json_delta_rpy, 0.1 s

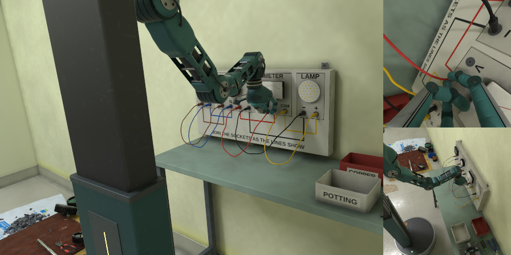R 651 -15 1037, 66 -5 -75, 74 -5 67, 16, tips 0 29 105, 9 5 152, -9 5 152. Base. Camera -543 -621 1357, 73 63 -26, 63 -77 -9

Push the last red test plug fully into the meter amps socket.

{"arm": {"position": {"x": -3.4, "y": 0.2, "z": 0.2}, "grip": 0.01}}
